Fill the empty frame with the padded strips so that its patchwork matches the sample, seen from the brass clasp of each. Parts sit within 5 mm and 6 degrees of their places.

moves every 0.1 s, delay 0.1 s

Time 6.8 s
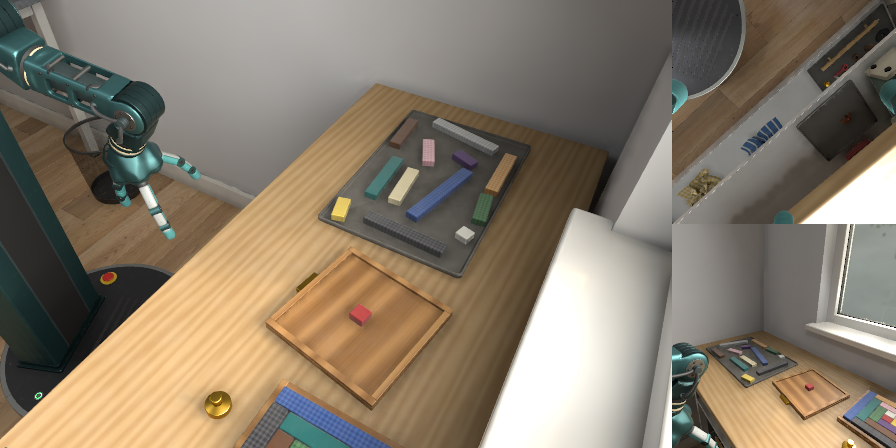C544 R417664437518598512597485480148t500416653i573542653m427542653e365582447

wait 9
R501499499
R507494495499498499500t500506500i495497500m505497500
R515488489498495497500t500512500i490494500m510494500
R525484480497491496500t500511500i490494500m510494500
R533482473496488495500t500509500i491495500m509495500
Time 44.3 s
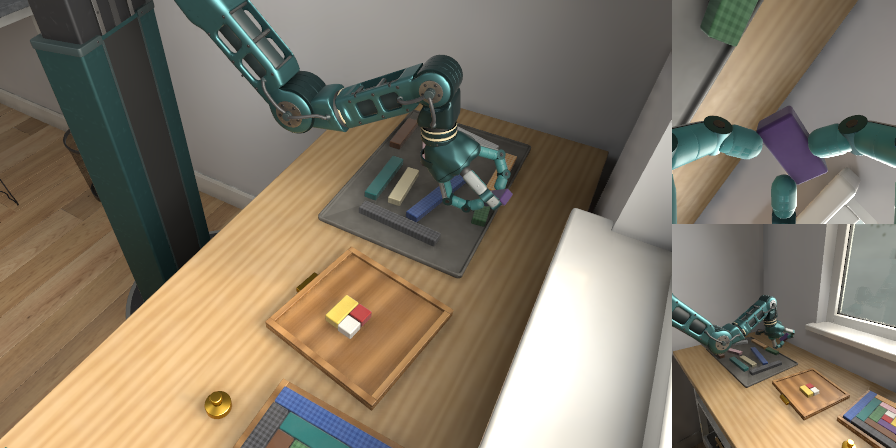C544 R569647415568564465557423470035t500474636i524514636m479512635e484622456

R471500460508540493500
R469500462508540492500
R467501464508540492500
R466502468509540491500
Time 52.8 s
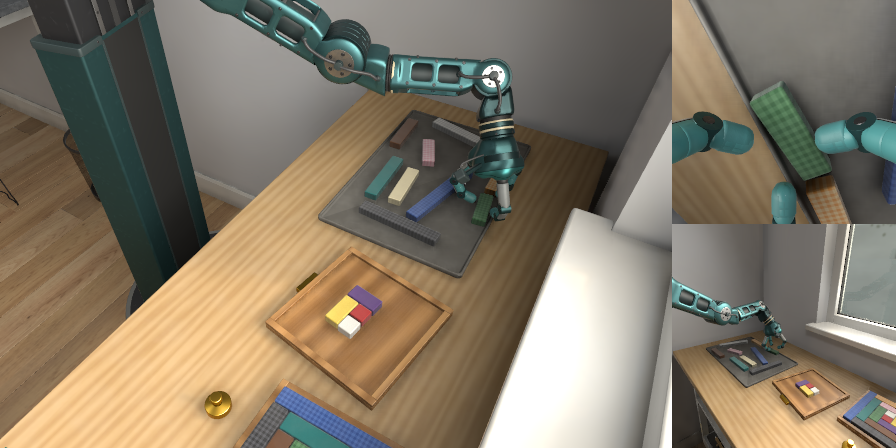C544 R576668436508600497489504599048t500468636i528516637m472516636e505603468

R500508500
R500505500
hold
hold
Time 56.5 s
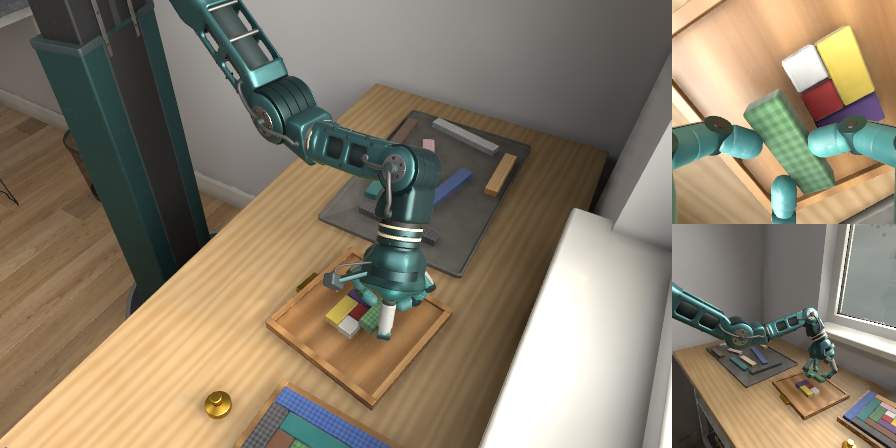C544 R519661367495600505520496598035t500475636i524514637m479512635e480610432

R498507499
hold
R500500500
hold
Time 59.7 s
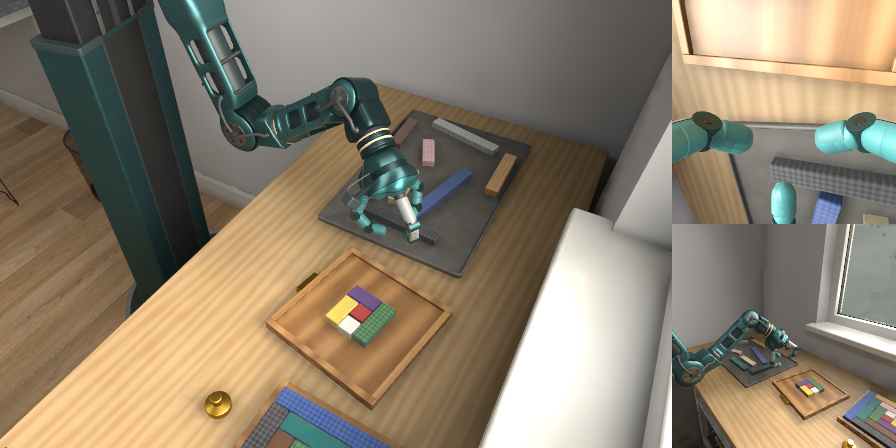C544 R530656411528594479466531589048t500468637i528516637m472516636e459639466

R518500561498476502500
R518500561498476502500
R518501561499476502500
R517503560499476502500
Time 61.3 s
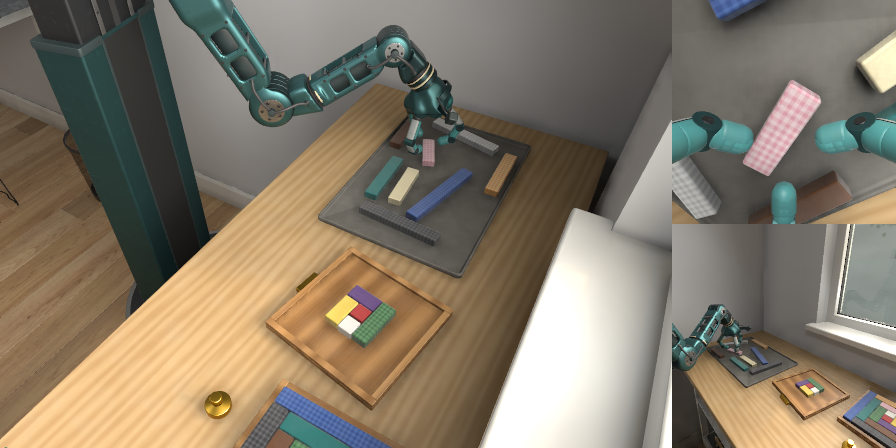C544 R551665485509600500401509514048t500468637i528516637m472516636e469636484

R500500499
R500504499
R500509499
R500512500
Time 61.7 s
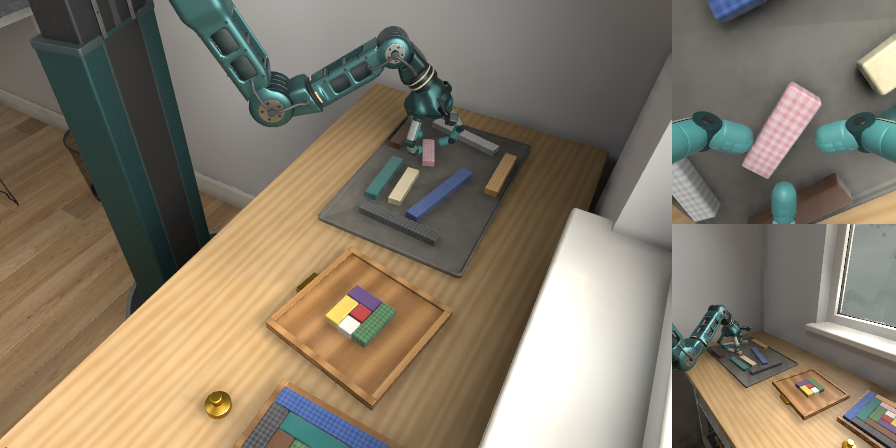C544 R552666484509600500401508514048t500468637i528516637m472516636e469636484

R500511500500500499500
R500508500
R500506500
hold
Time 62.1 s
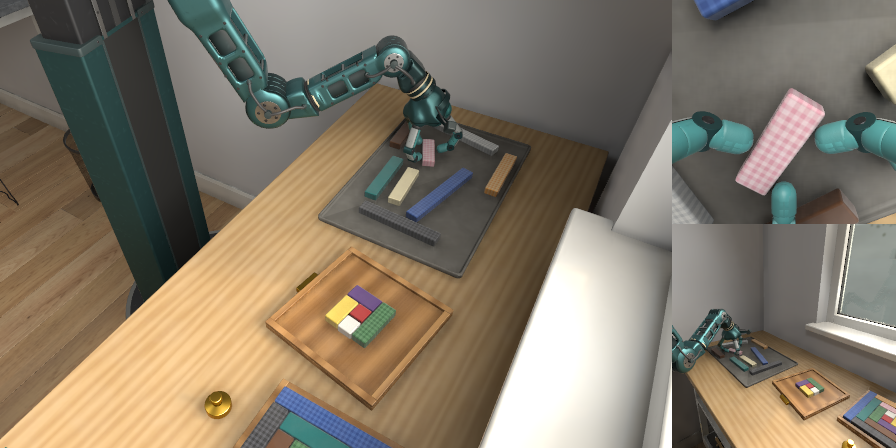C544 R552671484509600500401509514048t500468637i528516637m472516636e467637484

hold
Rt500502500i498499500m502499500
Rt500504500i496498500m504498500
Rt500504500
Ri495497500m504498500
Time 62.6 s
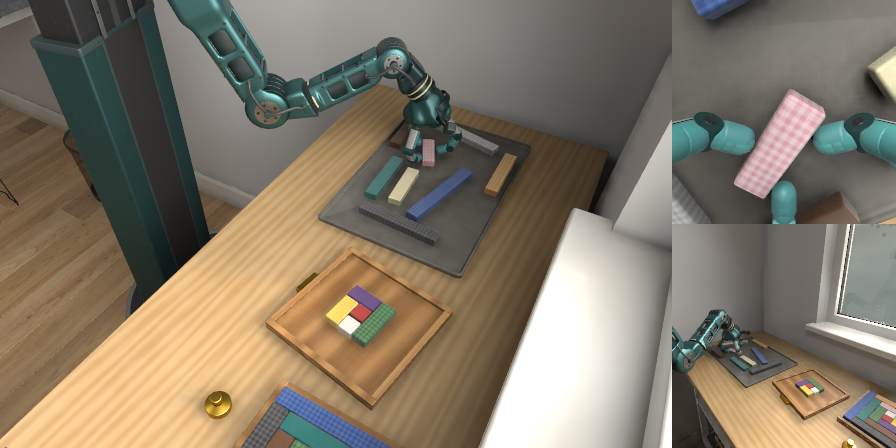C544 R552671484509600500401509514045t500470637i527515637m474515636e467637484

Rt500505500i495497500m504498500
Rt500501500i499499499m501499500
Rt500503498i497498497m503498498
Ri496498497
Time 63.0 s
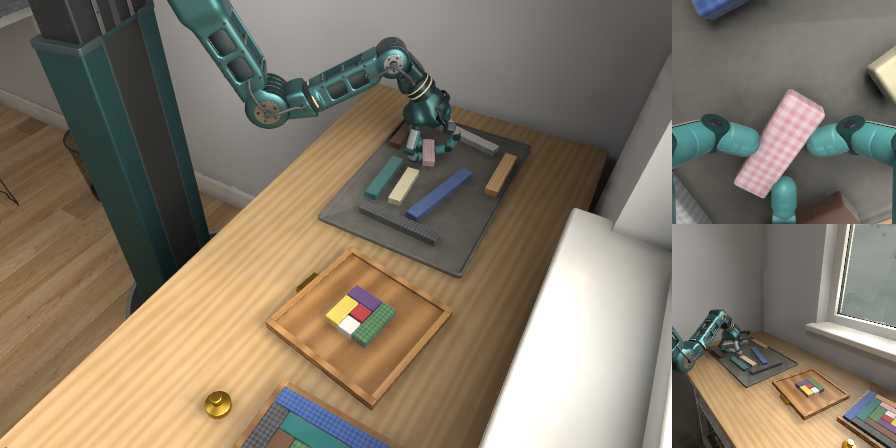C544 R552671484509600500401509514038t500472637i523513637m477513637e467637484

Rt500504498m504498498
hold
hold
R500495500
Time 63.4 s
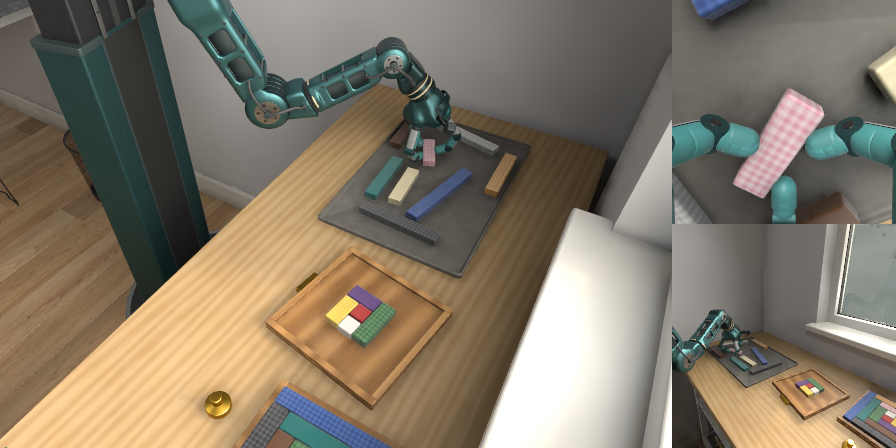C544 R552671484509600500401509514036t500472636i522513636m478513636e467637484

R500489499
R497481493500503498500
R493477485501508495500
R487480471502515492500
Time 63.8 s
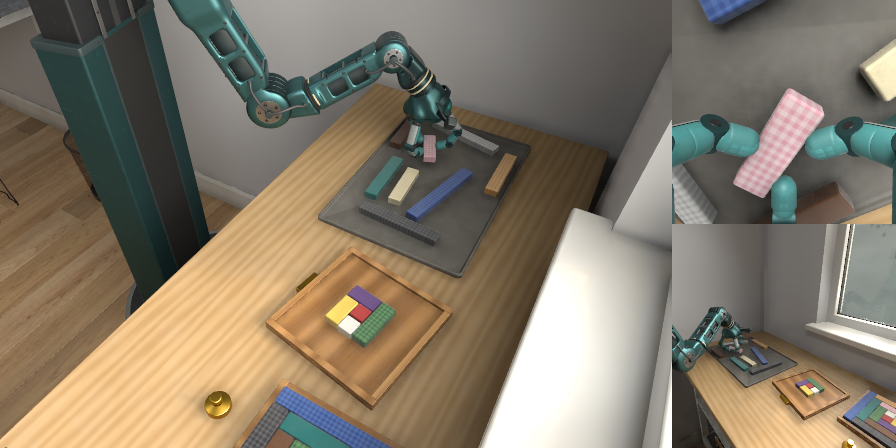C544 R551667483511599500402511516036t500472636i522513636m478513636e467637483

R482484458502521489500
R478488451502525489500
R478491450501526491500
R479494449501526493500
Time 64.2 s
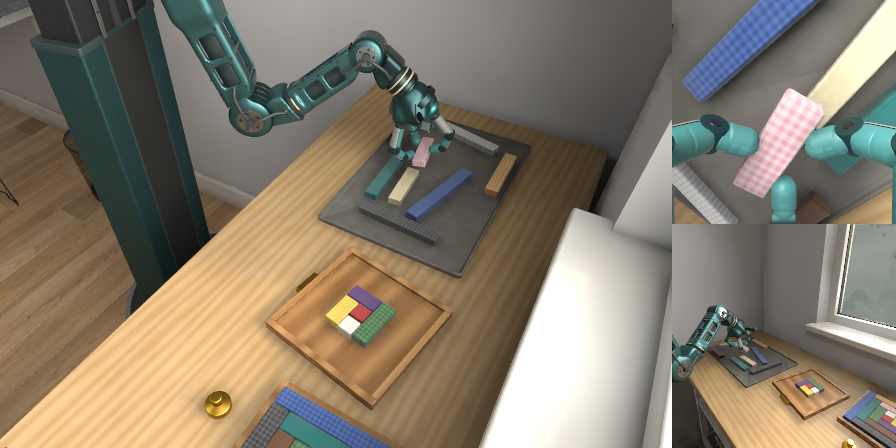C544 R544659467525597498413523543036t500472636i522513636m478513636e458640480

R480495449501526494500
R479496448502526496500
R479496448502526497500
R479497448502526498500
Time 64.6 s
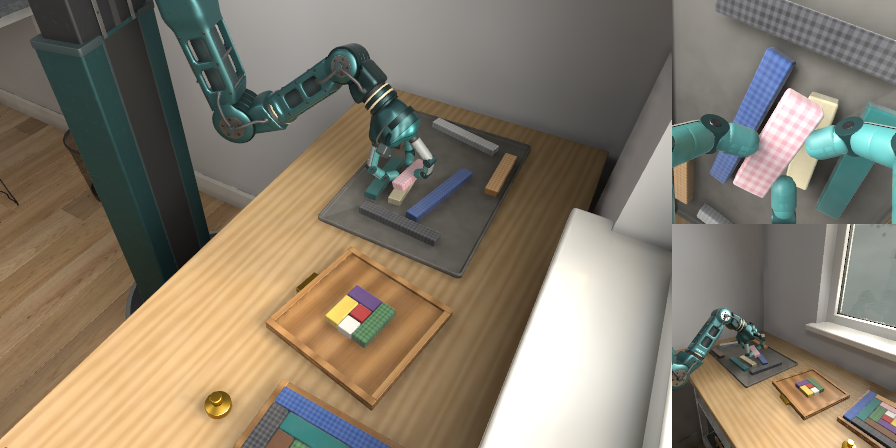C544 R535656445532594490438529573036t500472636i522513636m478513636e452642477

R479497448503526499500i498498499m503497498
R479498448503526498500
R480499448503526498500
R480500448503526498500t500505498i499498500m502498499
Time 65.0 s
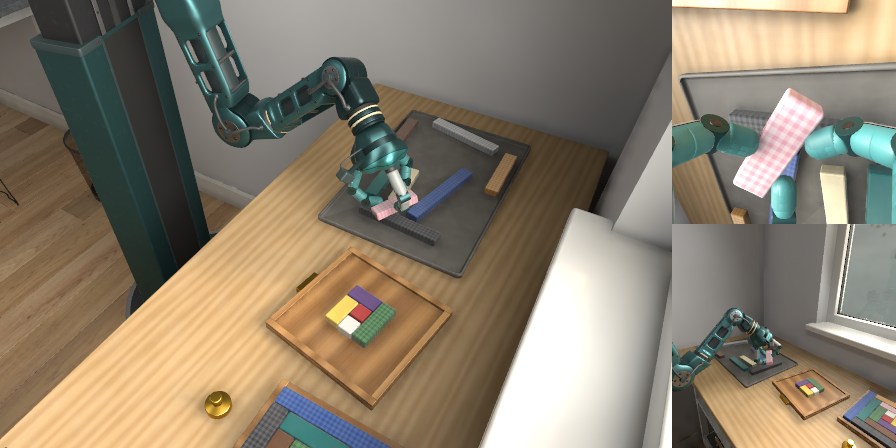C544 R526655422530594482472526592036t500472637i522513636m478513636e453641472

R480500448503526498500t500504498i497498498
R479501448504526499500
R479501448506526500500
R480502448509525501500
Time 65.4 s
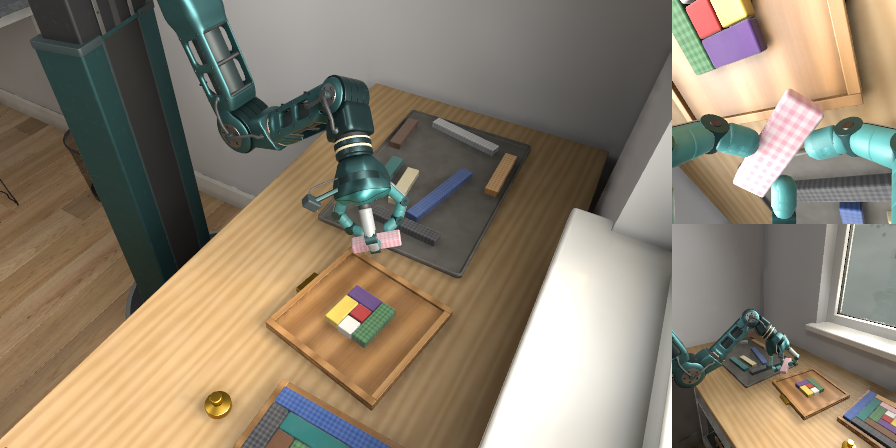C544 R517656400525594478510521597035t500472636i521512636m478513636e458638463

R481503449512525502500
R482505449514524503500
R482507451516523504500
R484508458516520505500
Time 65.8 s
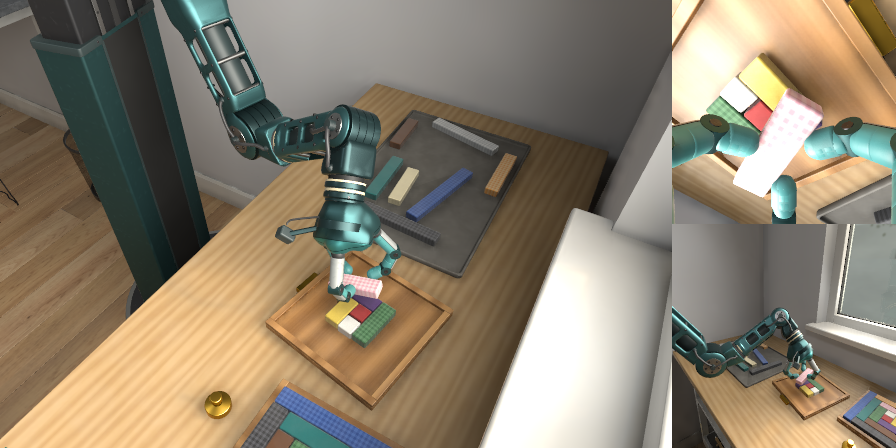C544 R508657378515598487545505589035t500472636i521512636m478512636e466628445

R487509467515516505500
R492511480510510503500
R496511491505504502500
R498508498
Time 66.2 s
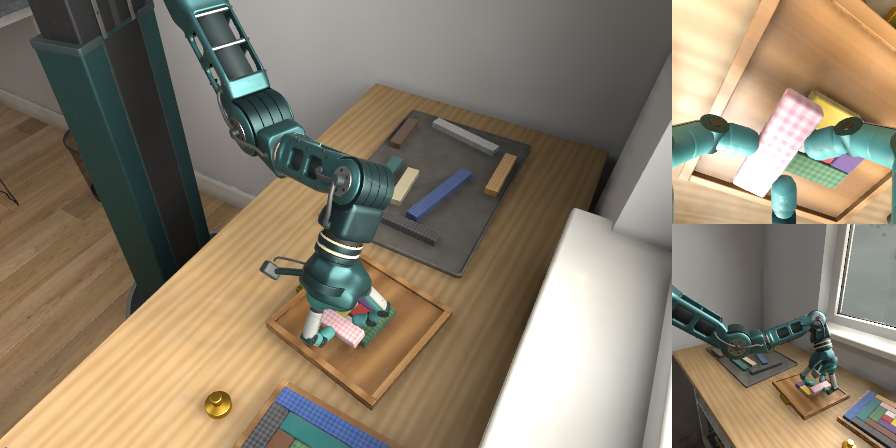C544 R502661364509599506565490576035t500472636i521512635m478512636e471612427

R500502500
hold
hold
R500507501500501498500
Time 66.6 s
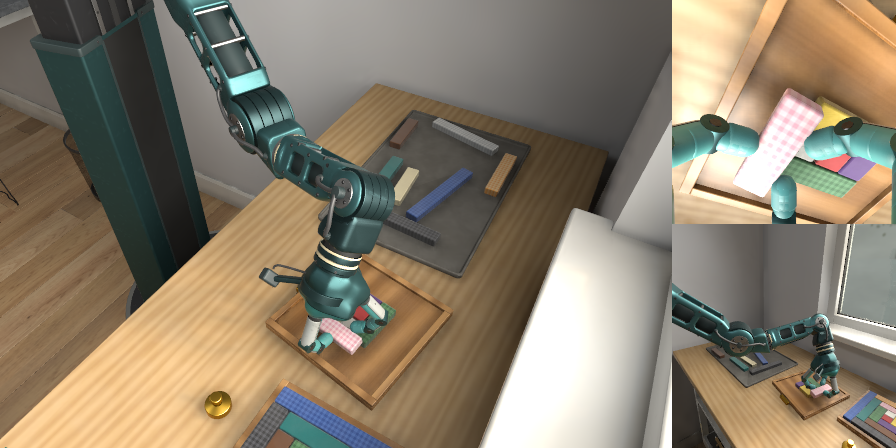C544 R502663363508599507565490575035t500472636i521512635m478512636e471611426

R501512502501502497500
R501512503
R502507502
R502504502
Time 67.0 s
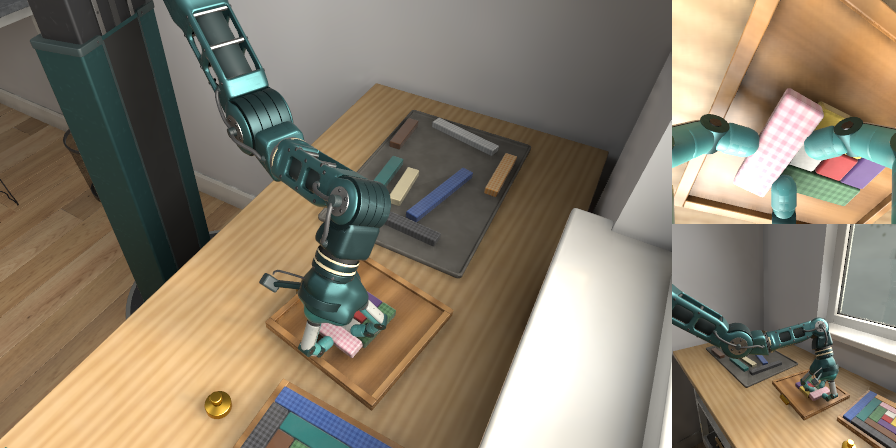C544 R502667364511599508566487574035t500472636i521512635m478512636e470612427

R501502502t500503499i498499500
Rt500501500i499500500m501499500
Rt500499500i501500500m499500500
Rt500499500i501501500m499501500
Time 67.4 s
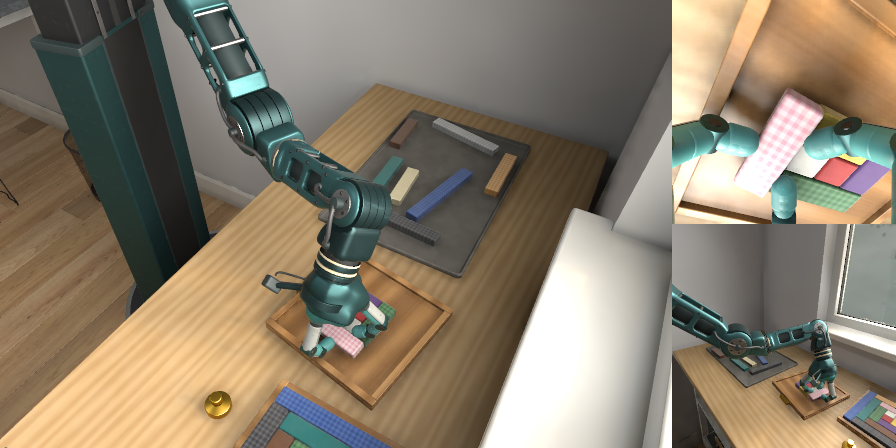C544 R502668364511599508566487574035t500472637i521512636m478512636e470613427

Rt500498500i502501500m498501500
Rt500498500i503502500m497502500
R500500500t500496500i504503500m496502500
Rt500498499i505503500
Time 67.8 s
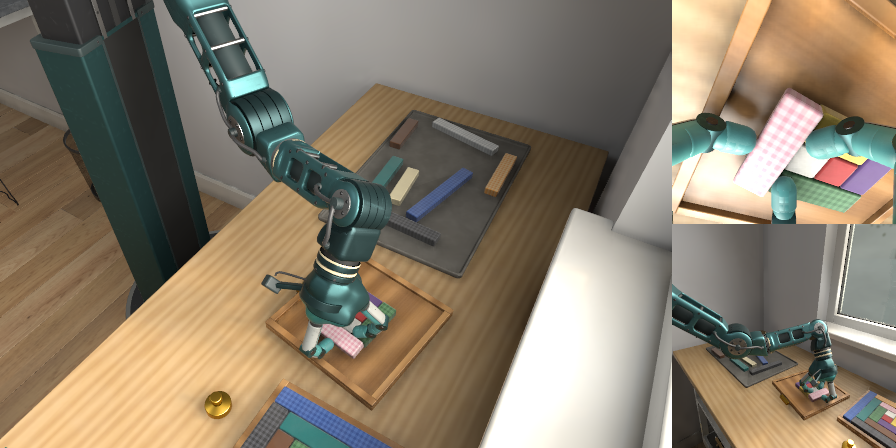C544 R502668364511599508566487574039t500470637i523513635m477513636e470613427

hold
hold
hold
R500492500
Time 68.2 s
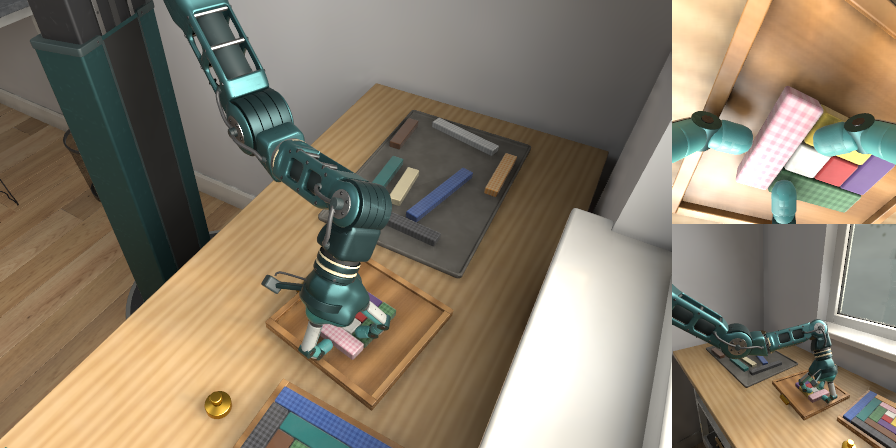C544 R502668364511599508566487574046t500467636i527516635m474515636e470612427

R501485502499499499500
R504482512494496498500i500500501m499500500
R506485526489492498500
R509487539485488497500
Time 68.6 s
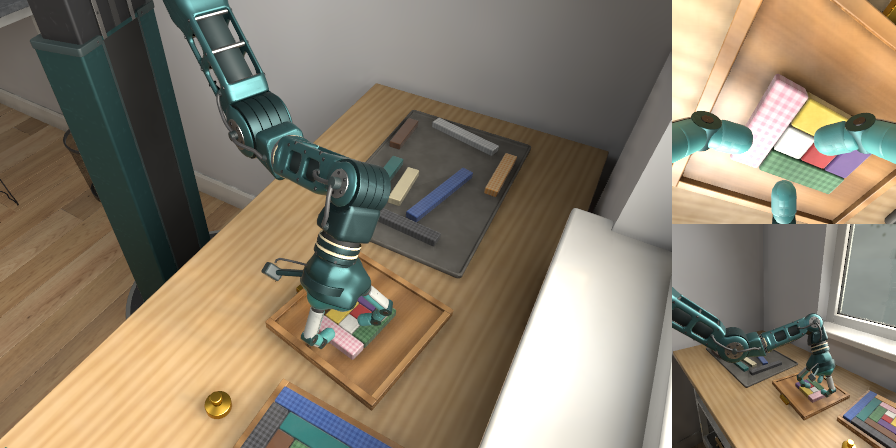C544 R504662367512599502563491577047t500467636i528516636m473515636e470616430

R512490549484484497500
R513492555484482497500
R514493557486480497500
R514495558489479498500
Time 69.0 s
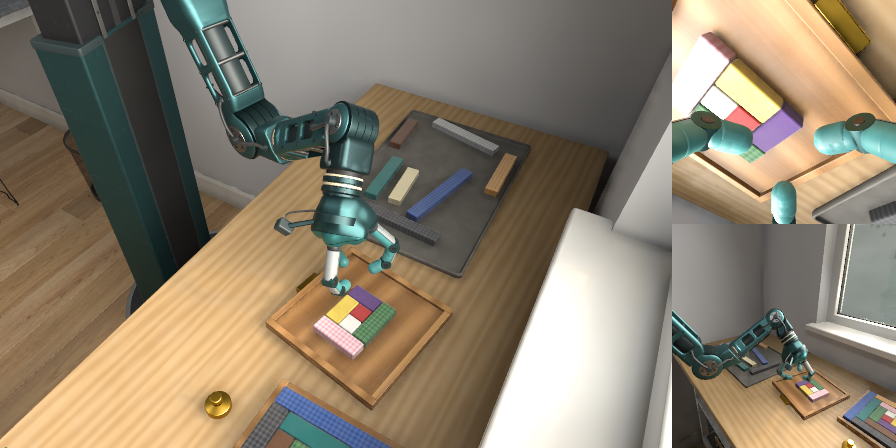C544 R509658388518597482543508590047t500467636i527516636m473516636e464632451

R514496558492479499500
R515497559495479500500
R516498559497479501500
R516499558498479501500
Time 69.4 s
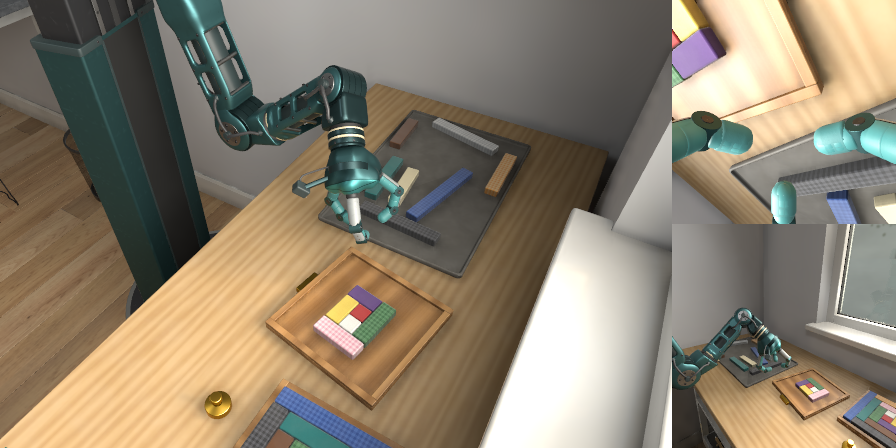C544 R515656413525594478514519597047t500467636i527516636m473516636e455640468

R516499558499478501500
R516499559500478501500
R516500559500478501500
R515502559500478501500
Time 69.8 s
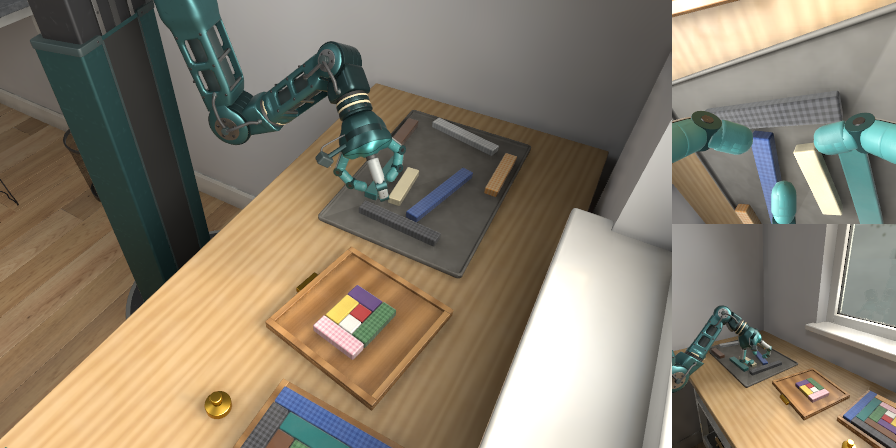C544 R522655438529594484483521596047t500467636i527516636m473516636e450642477

R515502558500478501500
R516502558500478502500
R517502558501478503500
R517504558501478506500
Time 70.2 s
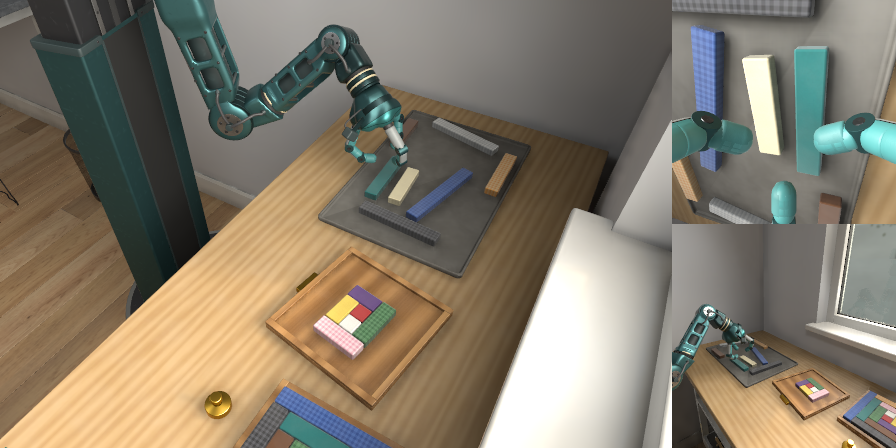C544 R529656463530595493453522585047t500467636i527516636m473516636e448643481

R517505558500479508500
R517506557500479510500
R516507556500479513500
R515509550499481514500
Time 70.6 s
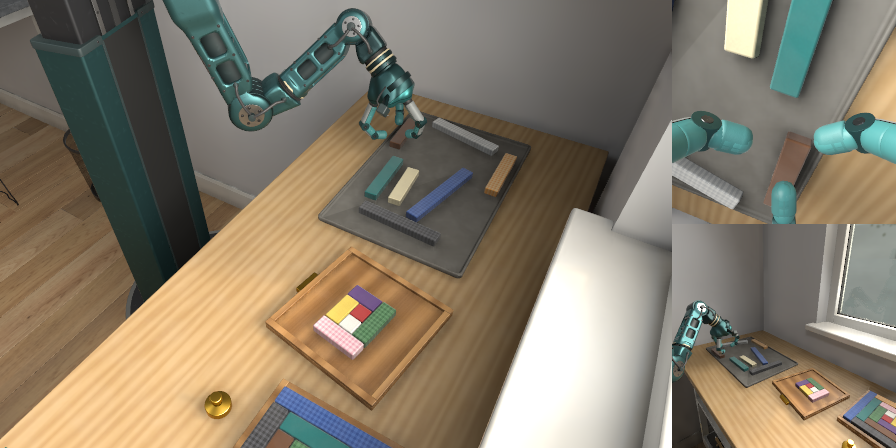C544 R536659488518598500426513566047t500467636i527516636m473516636e456641487

R512510542498485513500
R508511528499490510500
R504512514500494505500
R501509505500498502500
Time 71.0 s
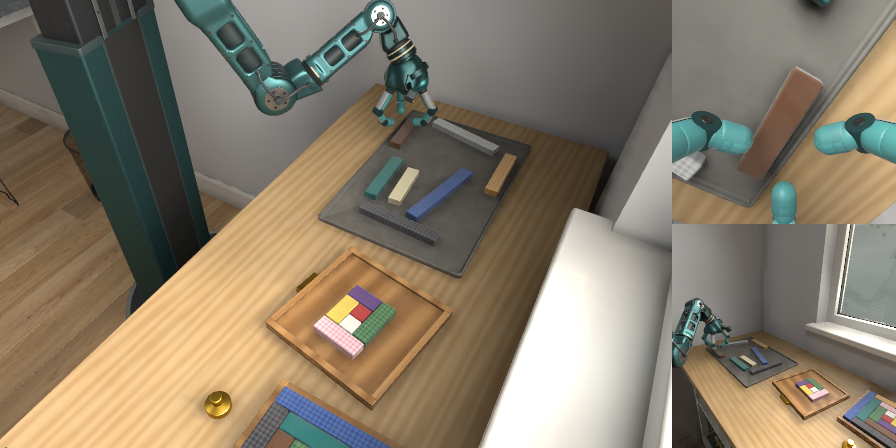C544 R540663503501600500413501550047t500467636i527516636m473516636e468636494

R500504501
hold
hold
hold
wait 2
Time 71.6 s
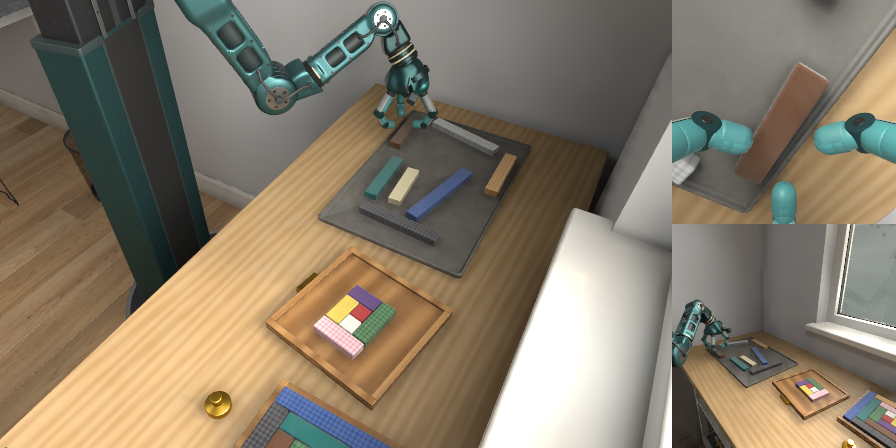C544 R540665504500600500413500549047t500467636i527516636m473516636e468635494

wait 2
R501506499
R501512499
R500512499500500499500
R499510499
